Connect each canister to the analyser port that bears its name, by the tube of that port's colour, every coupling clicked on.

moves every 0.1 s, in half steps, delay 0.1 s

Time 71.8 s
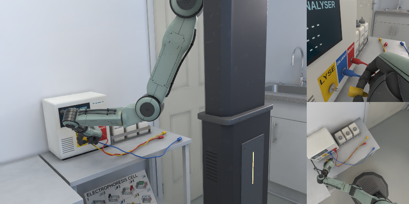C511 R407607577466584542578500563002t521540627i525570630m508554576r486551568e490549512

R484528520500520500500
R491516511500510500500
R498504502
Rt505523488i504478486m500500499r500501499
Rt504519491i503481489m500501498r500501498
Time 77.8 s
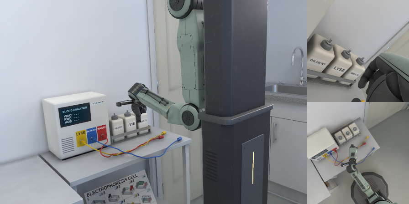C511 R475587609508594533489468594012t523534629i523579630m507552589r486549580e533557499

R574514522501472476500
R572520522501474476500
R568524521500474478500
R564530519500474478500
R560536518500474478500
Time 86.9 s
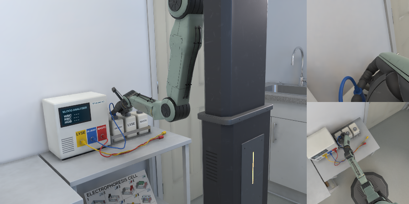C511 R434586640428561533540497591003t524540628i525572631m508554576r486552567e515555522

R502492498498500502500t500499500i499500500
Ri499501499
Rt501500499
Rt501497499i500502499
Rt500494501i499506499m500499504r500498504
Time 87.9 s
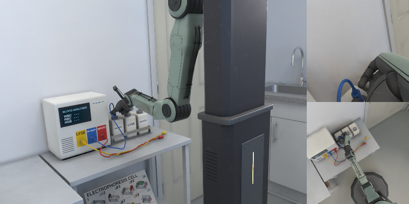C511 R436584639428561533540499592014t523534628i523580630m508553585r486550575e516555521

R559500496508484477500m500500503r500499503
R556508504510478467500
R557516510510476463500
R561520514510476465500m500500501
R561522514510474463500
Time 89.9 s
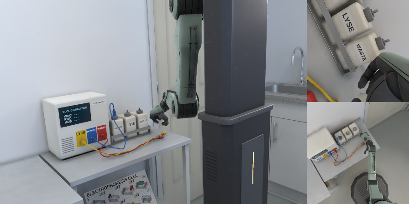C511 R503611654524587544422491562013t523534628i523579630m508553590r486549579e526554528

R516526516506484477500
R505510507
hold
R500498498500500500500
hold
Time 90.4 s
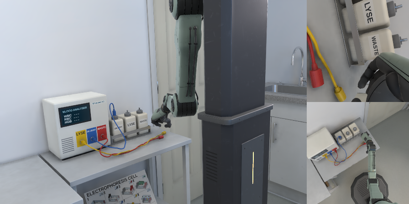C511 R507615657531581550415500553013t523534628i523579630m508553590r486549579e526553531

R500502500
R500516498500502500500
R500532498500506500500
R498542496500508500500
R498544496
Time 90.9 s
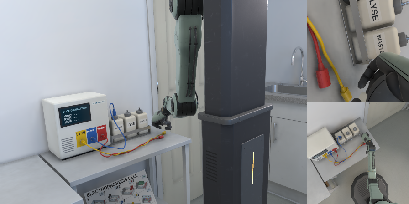C511 R507620656533581549417500556013t523534628i523579630m508553590r486549579e525553531

R500538498500502500500t500504500i501496500
R500528500t500505500i501495500
R500516500
Ri500495500
hold
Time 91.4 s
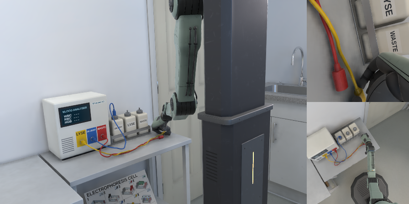C511 R507627656533581549418500557006t523538629i524575630m508553590r486549579e525553533

Rt500503498i501495498m500500499
Rt501513493i503486492m500500496r500500497
R500490498497506510500t503523487i505478486
R498470500494516523500t503523487i505478486m500500496r500500496
R492450501490524533500t503522489i505478487m500500496r500500497
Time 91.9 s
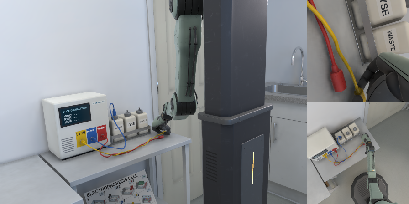C511 R507626656531583546420496560003t523540627i524572630m508553586r487549577e525553533

R486436499490528539500t502518491i504481490m500500496r500500497
R482424498490528541500t501514493i503484492m500500496r500500497
R478414498487528543500t501513493i503485492m500500496r500501497
R476418497487530543500t502516492i504483490m500500496r500501497
R478434498487530543500t502519490i504480488m500500497r500501497
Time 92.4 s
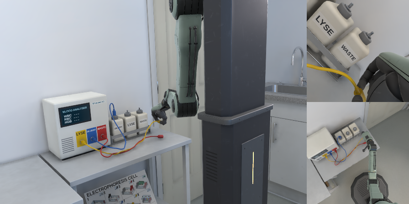C511 R501606655506595531444477580003t523540628i524572630m508553580r486549572e526554530

R476446497487530543500t503522488i504478486m500501497r500501497
R474450495489528543500t503524487i502476484r500501497
R471456493489528543500t504524487r500501498
R467458492487530543500i505475483r500501499
R461460492487530545500
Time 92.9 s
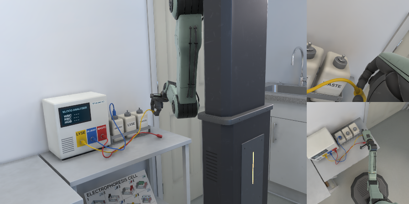C511 R492592653474594523480472594003t522540628i525572631m508554576r486551568e526554528

R459464490489528545500
R453468489489528543500
R449472489489530543500
R445476486487530543500
R443478484487530543500
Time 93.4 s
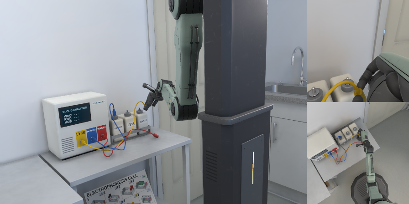C511 R478582650444579525518482597003t522540628i524572631m508554576r486551567e525555523

R445480486490528541500
R451484487492524537500
R467488492493516525500
R488496497497506512500
hold
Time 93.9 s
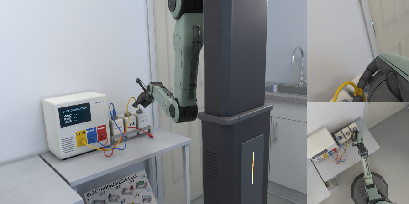C511 R465577647428562532541499591003t522540628i524572631m508554576r486551567e523556519

hold
R500500500
hold
hold
hold
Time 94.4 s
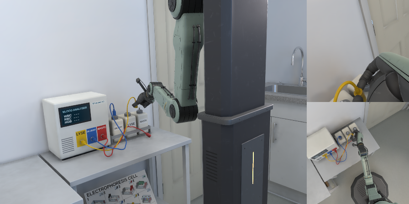C511 R465577647428561532540499591003t522540628i524572631m508554576r486551567e523556518

R483500508498500500500
R466500517498500502500
R458502520498500502500
R456504519496500502500
R460506518496500502500t505522488i505477483
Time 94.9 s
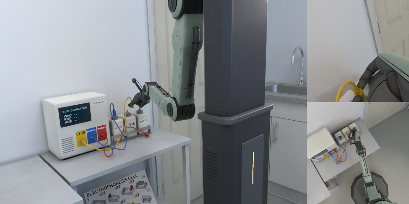C511 R458578650427561531540502591003t522540628i524572631m508554576r486551567e521555523

R466508515498500502500t505519491i504480487m500501499r500501499
R479510510t504514494i503483490m500501498
R489514505t503510496i502487492
R496512502i502488493
R500510500t502510496m500500501
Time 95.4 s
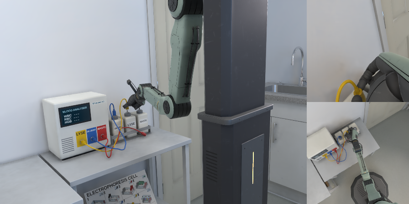C511 R451581653427561530540503591004t523539628i524571630m508555574r486552567e518553528

R500510500
R500512500
R502514498t502512495i503487492r500500501
R502518496500500498500t501515494i503485491m500499500
R500522496500500498500t502517492i504483489
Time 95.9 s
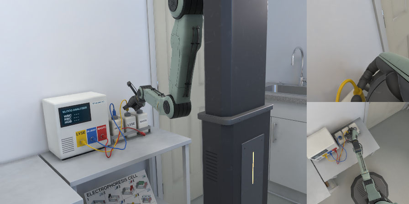C511 R452583653427561531540503591004t524539628i525571630m508555575r486552567e518553528

R498522496t502520490i504480487
R498526496500500498500t502522489i505478486
R499528494t502525487i506476484
R499530494500500498500
R499536494500500498500
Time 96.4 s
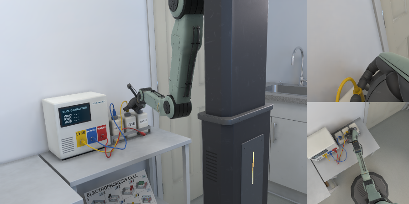C511 R452585654427560532540500592004t526540628i524571630m508554575r486552567e518554528

R499540494t500525485i505476485
R499544494498500498500
R499546494
R497536494
hold
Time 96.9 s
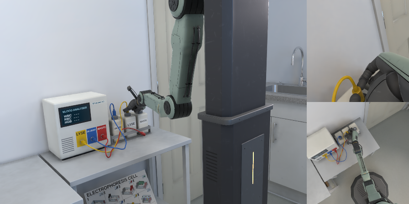C511 R452586653427560534540497592004t528540628i525571629m508554575r486552567e518554527

hold
R498526496
R498518496492500499500
R498510496492500501500
R498502498492500501500t499519490i503481490
R498498498t500507497i501493497
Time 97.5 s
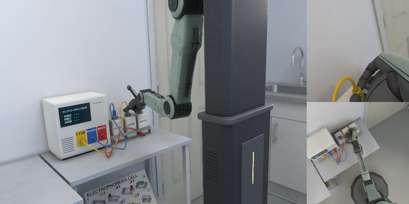C511 R452586653428561533540499591003t527540628i525572630m508554575r486552567e518554527

R498494498t501500500i501500500
Rt501499499i501500499
R498496500500500502500t501499499i500500499
Rt501499499i500500499
Rt501497500i500502499
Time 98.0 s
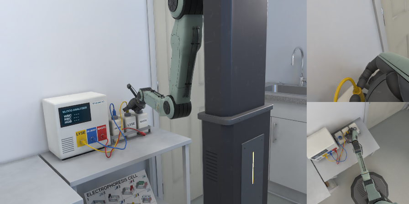C511 R452586653427561531540502591006t527538628i525574630m508554575r486552567e518554528

Rt501495501i500503499
Rt500496500i499503499
R504500498t499499500i499502500m500500501r500499501
R525498489t497500500i499501501m500499507r500498505
R555498478498502500500t496498501i499503501m500500508r500497508
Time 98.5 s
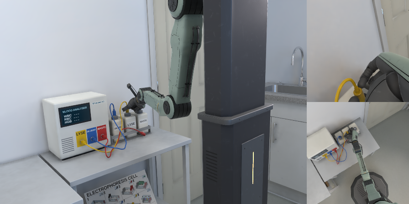C511 R452585653427561531540502591012t528534628i524577629m508554575r486552568e518554527

R578514468495514493500t496496501i499504501m500500507r500497508
R588536465492528485500t497499500i499502500m500500507r500499506
R575562474488536483500t498497500i499504500m500499506r500499504
R556580488488538483500i500501500r500500503
R534592500488536481500t500496500i500503500
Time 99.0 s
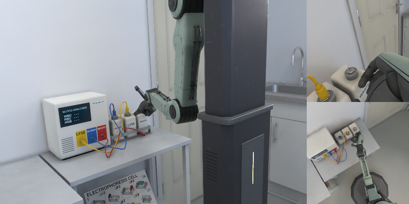C511 R472592646439569539556503583016t523532629i523581630m508553587r486549578e523556517

R517596510488532483500i500501500
R507586513492528485500t500497500i499504500
R501568510493522487500t500497500m500500501
R500542504495514491500
R500516500i500501500
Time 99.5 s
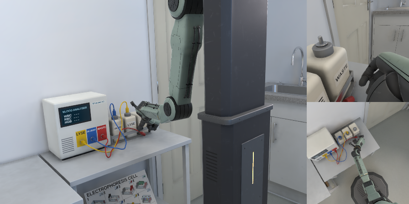C511 R478616648462580546577500564023t522527629i522586630m508552589r486549580e517554525

R500504500
hold
hold
R496510504500504498500
R491526509502510496500
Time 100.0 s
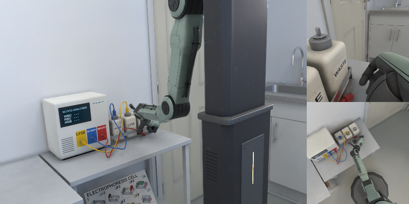C511 R478619648464581546579500562024t522526628i522587630m508552590r486548580e516554527

R486532515505512494500
R484532520503510494500
R482522520502506496500
R486510517
R493504509
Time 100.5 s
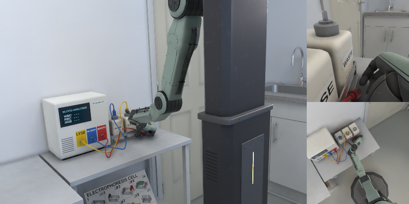C511 R475626653471581552583495555025t522526628i522587630m508552590r486549580e508550536

hold
hold
Rt500502500i500498500
Rt500505500i501495500
hold
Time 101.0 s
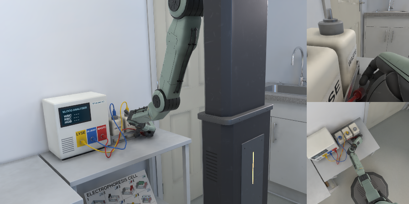C511 R474626654472581552584494555024t522526628i522586630m508552590r486549580e507549538

Ri501495500
Rt500502500i500495500
Ri500495500
Ri499500500
Rt500500499i500499499m500500499
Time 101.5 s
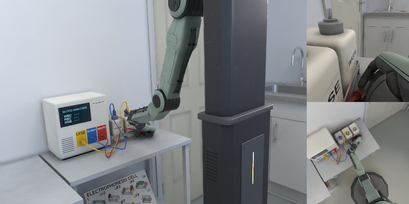C511 R474626654472581552584495555016t522531629i523579631m508552590r486549580e507549538

Rt500502499i500496498m500500497r500500497
Rt500504499i501494498m500499496r500500496
Rm500500496
Rt500505499i501494499m500500496r500500497
Rm500500496r500500497
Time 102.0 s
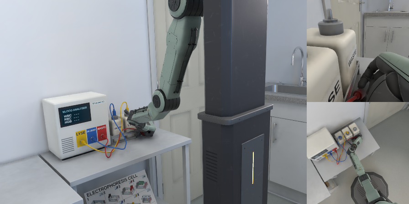C511 R474626654472581552584494555013t522532628i523578630m508552586r486549576e507549538

Ri501494498m500500496r500500497
Rm500500496r500501497
Rm500500496r500501497
R500500498500502500500
R513498487500506500500t500502499m500501497r500501497
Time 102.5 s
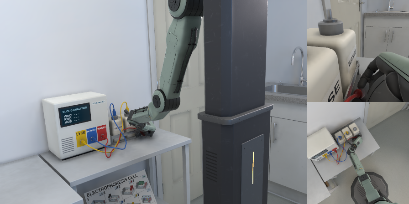C511 R474626654472581552584494555012t523534628i523578631m508552579r486549571e507549538

R529496477498510500500t500501500i501496498
R539496472500514500500t500499500m500501500r500501499
R543496474500516500500m500500502r500500501
R546500479500514500500t499501499
R548502483500514500500t500502499i500496498
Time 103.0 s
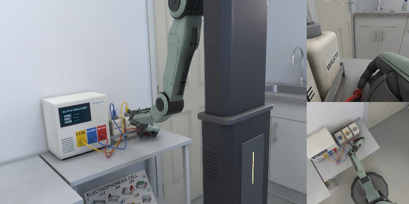C511 R482625648477581554589495546014t523533629i524578631m508553578r486551569e511551532

R548502485500514500500
R546502485500514500500i500497499
R537502488500512500500t500501500
R529502491500508500500m500500501r500500501
R515500495
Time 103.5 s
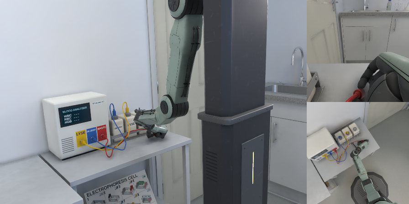C511 R495626644483581556594495535013t523533628i523578631m508553579r486550570e515553528

R504500500500502500500m500500502r500500501
hold
hold
Rt500500499
Rt500500499i500499500
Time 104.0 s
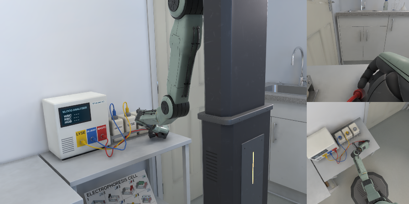C511 R497626644485581557594495533013t523533629i523578631m508553581r486550571e516553527

Rt500499500i500501500
hold
Rt500499500i500502500
Rt500499500
Rt500497500i499504500
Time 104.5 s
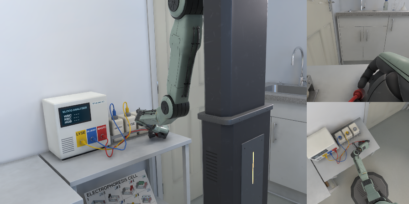C511 R497626644485581557594495533015t523532629i523579631m508553581r486550571e515553527

Rt500494501i499507500m500500502r500499502
Rt500494500m500499505r500499505
Rt500497499i500502499m500499506r500499506
R500498496t500500499m500500506r500499506
R506490481498496496500i500499500
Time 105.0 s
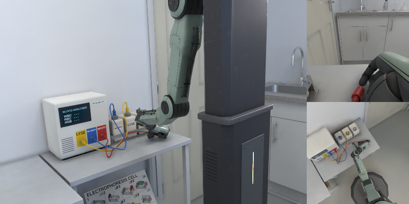C511 R497626644485581557594495533025t523525629i522586631m508552585r487549575e515553527

R512480467497490492500t500501500
R511468473490480481500r500500501
R505462486485468470500
R500460498483464466500m500500501
R498464500481462466500t500502500
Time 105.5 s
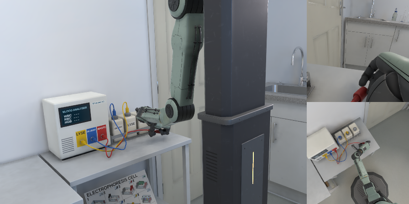C511 R499619638488587549587485547023t523526629i522585631m508553589r487548579e520556519

R495470506481462466500
R495480508481464466500i500499500
R495488510483464466500i501498500
R495494510483462466500t500504499i501495498m500500498r500500498
R495498508481462466500t500502500i500498500m499500500r500500501
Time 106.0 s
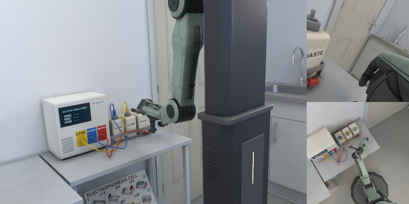C511 R498613639505595531557472577021t523528629i523584631m508553590r487548579e520556519

R495498508481462466500t500503499i500497499m500500499r500500499
R495500508483462466500t500499501i500500501m500500501r500500501
R493502507483464466500t499500500
R493500507481464466500t500502499i501497499m500500499r500500499
R493500507481462466500t500501500i500499500m500500501r500500501
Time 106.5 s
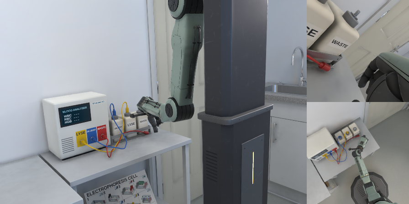C511 R498613640527594521516474595017t523530629i523581630m508553589r487548579e519555522

R493502507481462468500m500500501
R493504507481464468500t500504499i500497499m500500499r500500499
R493502507481464466500t500501500i500499500m499500500r501500500
R495502508483466468500t500501500i500499500m499500500r500500499
R498502504490478481500t500505499i501495499m500500498r500500498
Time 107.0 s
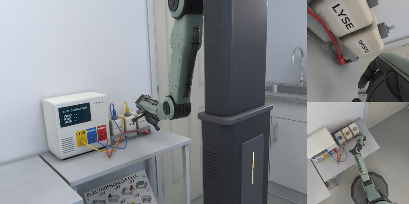C511 R497613643550584519475493597012t523534628i523578629m508553589r487548579e517554527

Rt500500501i500499500m501500500r499500501
R500500500t500500501i500501501r500500501
Ri499503501m500500502
R498500500502502504500t500498500i500503500
R496502504508512517500i500502500
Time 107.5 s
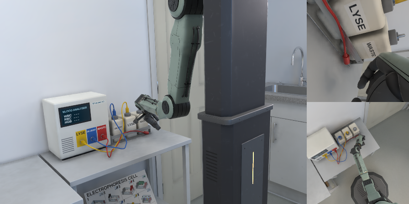C511 R497613643556581520466500594011t522535629i523578630m508552589r487548579e516553528

R491506505515524530500t500498500
R491506507519530534500
R489506507520530536500t500498500i499502500
R489508505520528536500
R489508505518528536500
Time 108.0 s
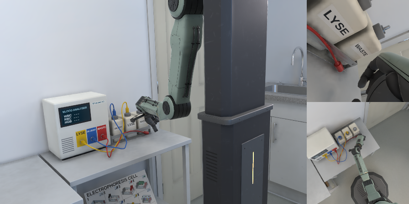C511 R494615645537590522489481598015t522532629i523580630m508552590r487548579e517554526

R489508505518530536500t500498500i500501500
R489508505521530534500i500502500
R489510505521530534500t500498500
R489510505520530536500t500498500i500502500
R489508505520528536500
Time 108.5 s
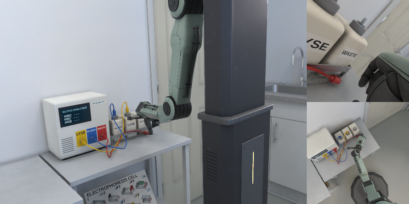C511 R490617647513594532525466591019t522530628i523583630m508552590r487548579e517554525

R489510505518528536500t500498500i500502500
R490512503518530536500
R487510505520530536500t500498500
R487510505520530536500i499501500
R487512507519528534500t500498500i499502500
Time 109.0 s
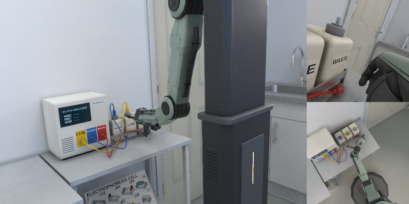C511 R486620649492587548560466572022t522527628i523585630m508552590r487548579e515554526

R483514512513522528500
R480518518510516519500i500501500
R477516526505508511500
R475514530
R479508526
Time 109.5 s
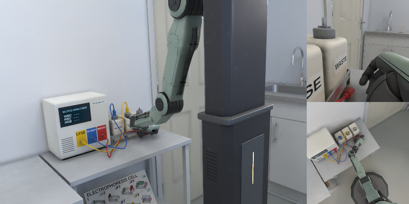C511 R480624653483578560579474556025t522526628i522587630m508552590r487548579e509550534

R488504517t500501500i500498500
R497502508498500504500i500499500
R504500504495500508500t500503500i500497499m500500498r500500498
R506500505493500509500i500497500m500500499r500500501
R506500505493500509500t500504500i500495500m500500501r500500501
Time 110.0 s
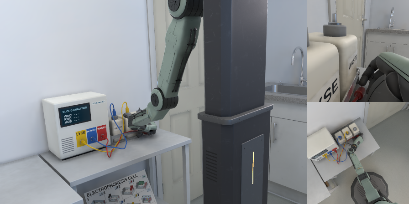C511 R478625658481579559580477556023t522527628i522586630m508552589r487548579e506547540

R508500503493500511500t500504500m500500501
R506498503493500511500i500498500
R502498502495500506500i500501500
R502500502t500499500i500498500
Rt501502499i501495499m500500497r500500497
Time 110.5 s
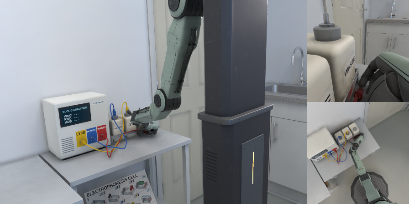C511 R478625658474580554581488557017t522531629i523582630m508552590r487548580e508548539

Rm500500496r500500496
Rt500503499
Rt500502500m500500496r500500496
Ri500498499m500500496
Rm500500496r500501497
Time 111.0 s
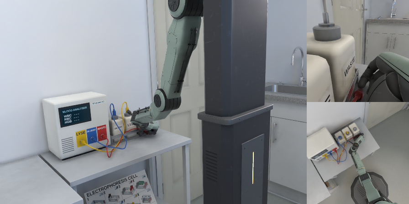C511 R479625658474580554581488557014t522532628i523579630m508553585r487549575e508548539

R500500498i500497499r500501498
R509498487497492494500
R519496474492482485500
R523496468490478481500
R519496472490474479500
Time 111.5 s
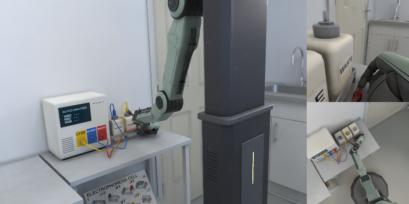C511 R481625655476583550577485563014t523533628i523579630m508553581r487550572e511551535

R514498479489470475500
R511498487487468472500
R509498489485468470500t499502499
R510500485485466470500t499501499
R510500483487466472500
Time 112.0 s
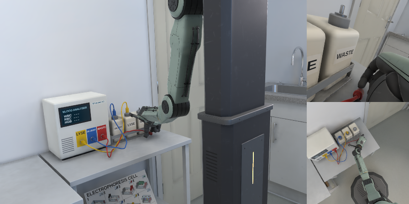C511 R485624649486593534551478583014t523533628i523579630m508553581r487550572e517553529

R510500485487466472500
R507500489485466472500
R507502491485468470500
R503502494487468470500
R500502496485466472500
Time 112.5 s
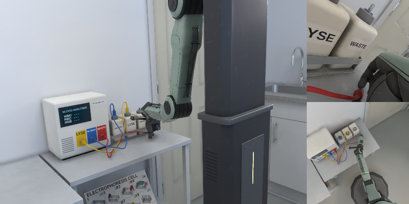C511 R488625645504598519516481597013t522533628i523579630m508553581r487550572e518554527

R500500496485466472500
R500500496485466470500
R500502496487466470500
R500504496487470474500
R500502498492482485500
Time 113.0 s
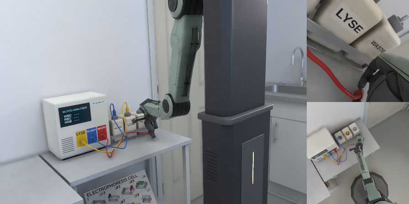C511 R490625643527596511481494598013t522533628i523579630m508553581r487550572e517553531

hold
hold
R500500500500500500500
hold
Ri500499500
Rt500499500i500501500
